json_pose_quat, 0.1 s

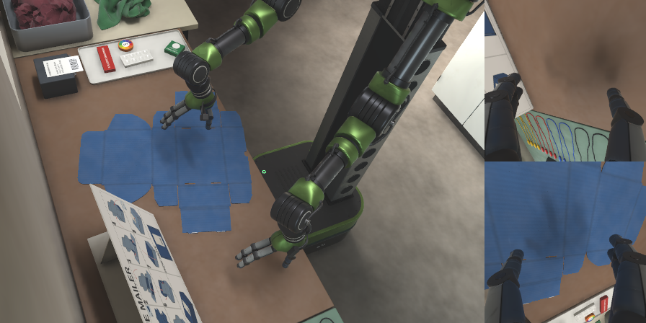R 601 -24 105, 30 -4 -95, 94 -13 31, 126, tips 0 -75 146, 12 74 147, -12 74 147. L 564 460 77, 42 -2 -91, -88 24 -41, 126, tips 0 75 145, 12 -74 147, -12 -74 147. Base. Camera 967 818 1223, -34 -48 -81, -90 41 14
{"right": {"position": [0.601, -0.024, 0.105], "rotation": [0.115, 0.745, 0.649, 0.104], "gripper": 0.126, "thumb": [0.000, -0.075, 0.146], "index": [0.012, 0.074, 0.147], "middle": [-0.012, 0.074, 0.147]}, "left": {"position": [0.564, 0.460, 0.077], "rotation": [0.163, -0.601, 0.771, -0.137], "gripper": 0.126, "thumb": [0.000, 0.075, 0.145], "index": [0.012, -0.074, 0.147], "middle": [-0.012, -0.074, 0.147]}, "base": [0.000, 0.000, 0.000]}

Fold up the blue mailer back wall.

{"right": {"position": [0.618, -0.070, 0.095], "rotation": [0.177, 0.750, 0.620, 0.148]}, "left": {"position": [0.626, 0.400, 0.079], "rotation": [0.217, -0.565, 0.769, -0.206]}}
